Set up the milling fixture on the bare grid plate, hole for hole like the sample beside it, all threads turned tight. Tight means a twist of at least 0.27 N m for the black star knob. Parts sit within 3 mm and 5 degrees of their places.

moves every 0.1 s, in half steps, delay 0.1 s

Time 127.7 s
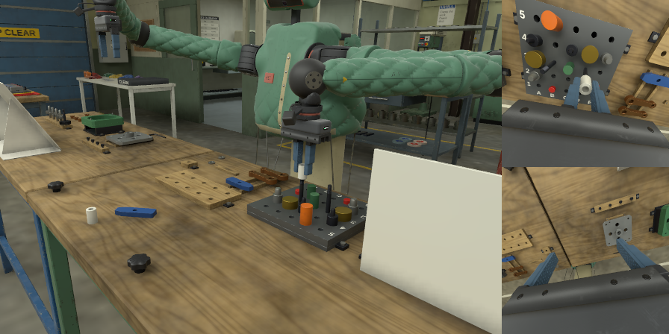C518 R376507582500600500436500577110e370483705 L529569458500600499432500573020e653511484

L499512504
L501530502
L501552502
L501566502
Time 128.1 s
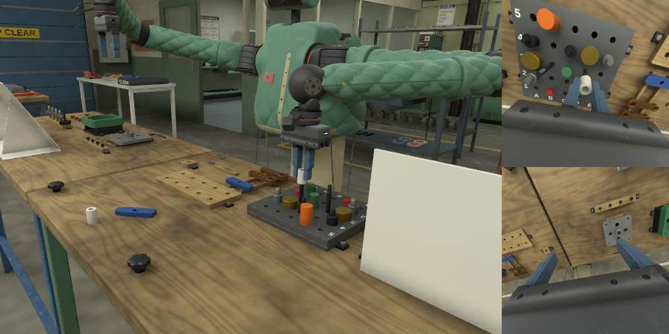C518 R376507582500600500436500577110e370483705 L529576458500600499432500573020e653512484

L499556504
L501536504
L501514504
hold
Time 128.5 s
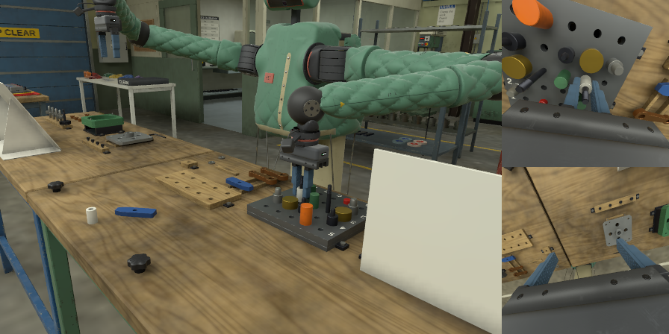C518 R376507582500600500436500577110e370483705 L529585458500600499432500573020e652513484

hold
hold
L499496502500500500510
L499496502500500500506
hold
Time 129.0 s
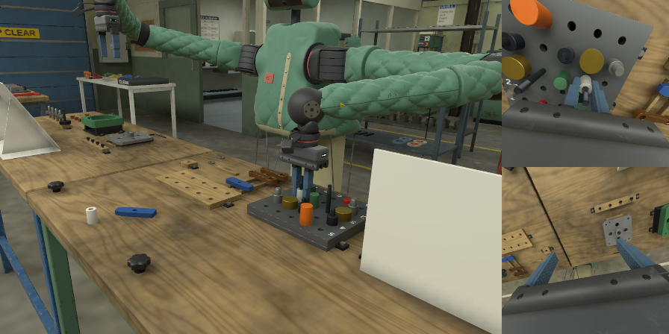C518 R376507582500600500436500577110e370483705 L529585458500600499432500573030e652513484

hold
L501494502
L501482502
L501464504
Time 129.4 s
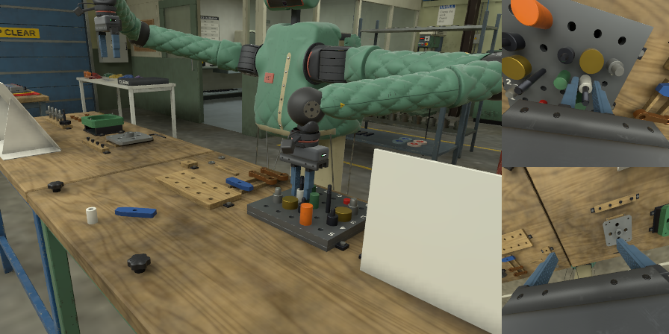C518 R376507582500600500436500577110e370483705 L529584458500600499432500573026e652513484

L499434504
L497412503
L479410500e471484484
L455424496500500500510e446484471
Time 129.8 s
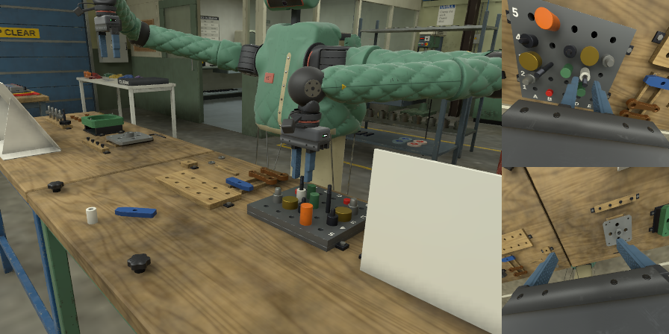C518 R376507582500600500436500577110e370483705 L527569458499600499432500573026e652511484

L421454493e413484455
L397480490e388488446
L380494490e374488445
L382502490e376494451
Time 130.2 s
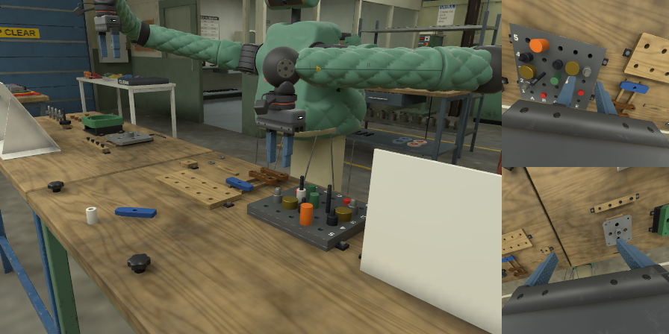C518 R376508582500600500436500577110e370483705 L508564455500600500432500573036e634508474

Re499498489 L380506492e371494456
L382508490e367492463
L382508490e365496469
L380506490
